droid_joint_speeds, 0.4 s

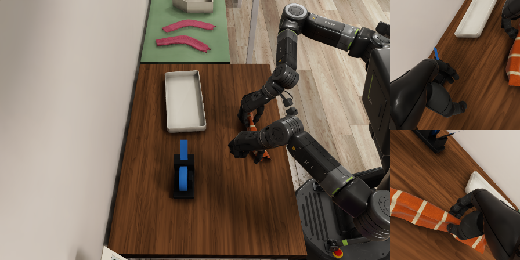R joints 107 28 -99 112 55 -72 80, 517 -28 56, 3 1 -100, 98 20 3, 11, tips 14 31 126, 24 57 126, 6 57 126, -10 42 57, -22 41 52. L joints 107 56 -85 106 83 -65 24, 545 199 138, 0 0 -100, -87 49 0, 49, tips 15 -15 124, 24 -79 126, 6 -78 125, -10 -40 66, -21 -39 59. Torso joints 182. Base. Camera 664 954 1078, 4 -68 -74, -100 -5 -1

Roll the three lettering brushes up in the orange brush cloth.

[-0.02, -0.21, 0.10, -0.65, 0.75, -0.07, -0.63, 1.00, 0.000, 0.000, 0.000, 0.000, 0.000, 0.000, 0.000, 0.000, 0.000, 0.000, 0.000, 0.000, 0.000, 0.000, 0.000, 0.00, 0.00, 0.00, 0.00, 0.00, 0.00, 0.00, 0.49, 0.000, 0.000, 0.000, 0.000, 0.000, 0.000, 0.000, 0.000, 0.000, 0.000, 0.000, 0.000, 0.000, 0.000, 0.000, 0.000, 0.000, 0.000, 0.000]
